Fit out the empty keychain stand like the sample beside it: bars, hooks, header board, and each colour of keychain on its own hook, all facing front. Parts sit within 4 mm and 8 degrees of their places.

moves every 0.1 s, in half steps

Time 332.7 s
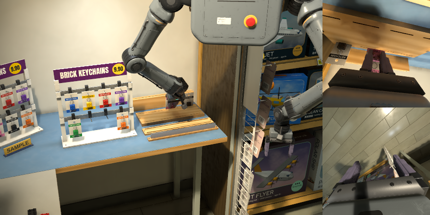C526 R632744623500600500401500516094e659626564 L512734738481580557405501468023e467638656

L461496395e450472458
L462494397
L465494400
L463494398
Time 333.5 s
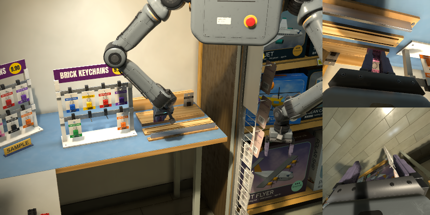C526 R632744623500600500401500516094e659626564 L494731689481580557405500469023e450625639

L441496412e473468473
L424498429
L410502444
L401502455
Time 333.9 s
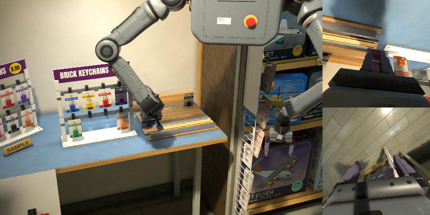C526 R632744623500600500401500516094e659626564 L478731673481580557405500469023e443617634

L399502462
L397504466
L397504466
L397504463
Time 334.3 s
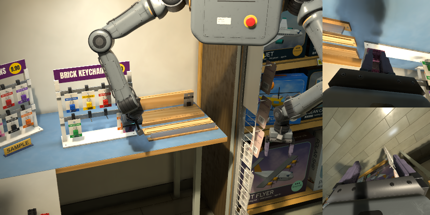C526 R632744623500600500401500516094e659626564 L455731665481580557405500469023e438608634

L397502466e488478504
L397502466e492486503
L398502468
L400504471
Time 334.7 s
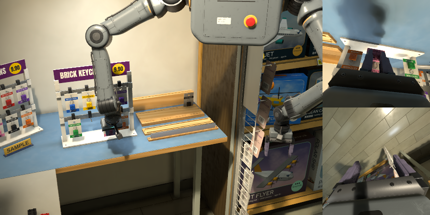C526 R632744623500600500401500516094e659626564 L432732657481580558405500469023e436605634

L407502481
L428500496
L452500505
L476502508
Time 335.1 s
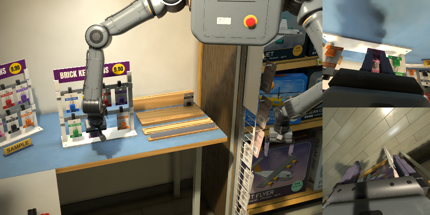C526 R632744623500600500401500516094e659626564 L417732655481580557405500469023e436605632

hold
hold
hold
L498498511
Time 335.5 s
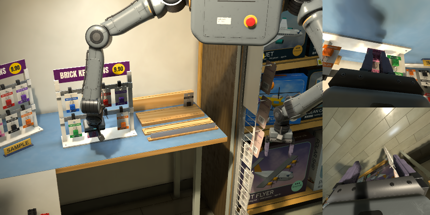C526 R632744623500600500401500516094e659626564 L415732656481580557405500468023e436605632

L494498522502498499500
L492500526
L493502525
L493504525
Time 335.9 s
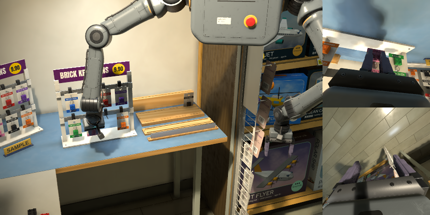C526 R632744623500600500401500516094e659626564 L414732661481579558405501468023e436604634

L492502526
L492504520
L493504515
L499504508
